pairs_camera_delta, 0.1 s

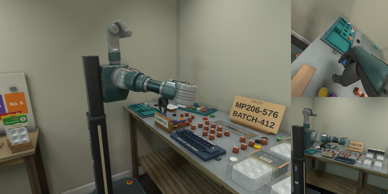R 122 96 1259, 4 96 26, -44 -22 87, 23, tips 15 20 124, 15 74 126, 7 44 74, -10 40 66, -21 39 59. Base. Camera 488, -4 -97 -25

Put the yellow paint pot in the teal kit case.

position x=+24 y=+14 z=-46 rotation rx=-0.4 ry=-0.1 rz=+0.1 grip=+1 thumb thumb_x=+0 thumb_y=+0 thumb_z=+0 index index_x=+1 index_y=+0 index_z=+0 middle middle_x=+0 middle_y=+0 middle_z=+0 ring ring_x=+0 ring_y=+0 ring_z=+0 little little_x=+1 little_y=+0 little_z=-1 | base forward=+0 left=+0 turn_left=+0.0
